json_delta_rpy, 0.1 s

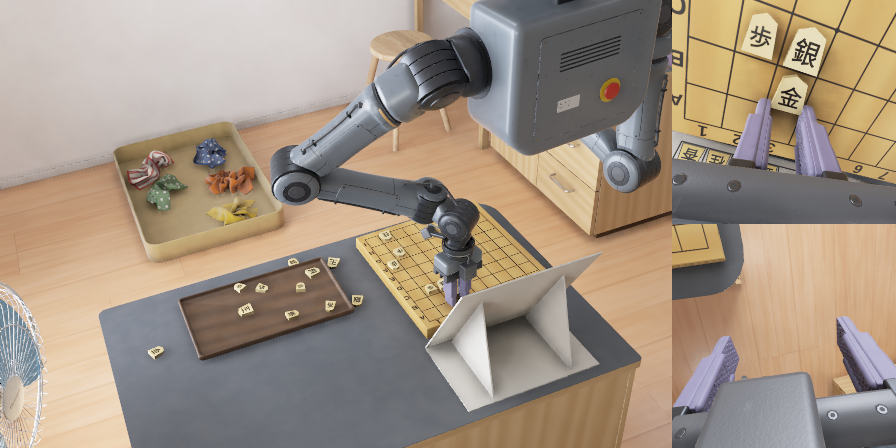R 376 -168 194, 25 21 -95, 97 -3 25, 94. L 38 182 44, 0 0 -100, 7 -100 0, 25. Base. Camera -1150 994 1305, 74 -33 -59, -45 -89 -7

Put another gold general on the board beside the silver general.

{"left": {"position": {"x": 0.0, "y": -0.3, "z": -0.5}, "grip": 0.43}}
